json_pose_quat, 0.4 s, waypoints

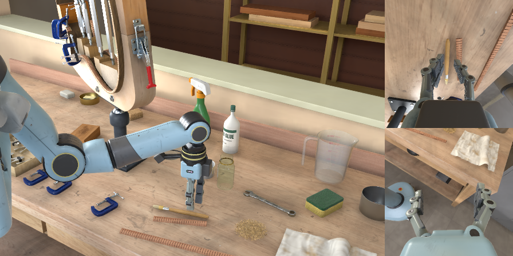R 470 -332 947, 37 73 -57, 92 -35 15, 104. L 523 181 907, 0 1 -100, -61 -80 0, 25. Camera 162 -711 1604, 33 83 -44, 93 -36 2
{"right": {"position": [0.470, -0.332, 0.947], "rotation": [0.205, -0.707, -0.533, -0.417], "gripper": 0.104}, "left": {"position": [0.523, 0.181, 0.907], "rotation": [0.002, -0.948, 0.319, 0.001], "gripper": 0.025}}

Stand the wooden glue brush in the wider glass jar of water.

{"right": {"position": [0.470, -0.331, 0.946]}, "left": {"position": [0.526, 0.189, 0.863]}}
